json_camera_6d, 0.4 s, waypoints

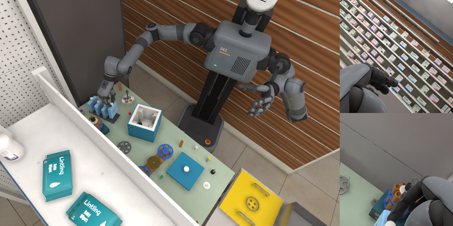R -336 -56 1077, 2 65 76, -55 64 -53, 3, tips 16 32 123, 25 59 125, 6 44 66, -13 40 58. L 285 -63 703, -99 2 -14, -12 -69 71, 96, tips 17 13 122, 29 -106 123, 6 -107 125, -18 -107 121. Camera 1049, 12 -56 -82
{"right": {"position": [-0.336, -0.056, 1.077], "rotation": [0.834, 0.407, -0.371, -0.551, 0.643, -0.533], "gripper": 0.003, "thumb": [0.016, 0.032, 0.123], "index": [0.025, 0.059, 0.125], "middle": [0.006, 0.044, 0.066], "ring": [-0.013, 0.040, 0.058]}, "left": {"position": [0.285, -0.063, 0.703], "rotation": [0.084, -0.720, -0.689, -0.119, -0.694, 0.710], "gripper": 0.096, "thumb": [0.017, 0.013, 0.122], "index": [0.029, -0.106, 0.123], "middle": [0.006, -0.107, 0.125], "ring": [-0.018, -0.107, 0.121]}}

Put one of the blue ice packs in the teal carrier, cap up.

{"right": {"position": [-0.304, -0.083, 1.036], "rotation": [0.958, 0.191, -0.213, -0.281, 0.767, -0.577], "gripper": 0.001, "thumb": [0.018, 0.039, 0.121], "index": [0.024, 0.052, 0.122], "middle": [0.006, 0.044, 0.065], "ring": [-0.013, 0.043, 0.057]}, "left": {"position": [0.285, -0.063, 0.703], "rotation": [0.084, -0.719, -0.690, -0.120, -0.694, 0.710], "gripper": 0.096, "thumb": [0.017, 0.013, 0.122], "index": [0.029, -0.106, 0.124], "middle": [0.006, -0.107, 0.125], "ring": [-0.018, -0.107, 0.121]}}
